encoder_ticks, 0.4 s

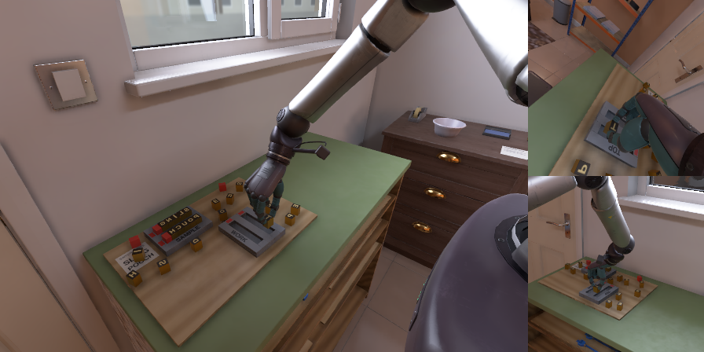R joints 39 68 31 85 4 48 -119, 512 -42 932, -1 -1 -100, -8 100 -1, 7, tips 15 32 124, 15 64 125, 7 45 63, -10 43 56, -22 42 50. Torso joints 861. Base. Camera 140 307 1361, 63 -57 -52, -68 -73 -2
2489,2825,2403,3011,2095,2599,690,7,15,32,124,15,64,125,7,45,63,-10,43,56,-22,42,50,861,0,0,2048

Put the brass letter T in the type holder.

2490,2859,2397,3000,2088,2581,675,0,16,46,120,17,49,120,7,45,63,-10,44,56,-22,42,50,861,0,0,2048
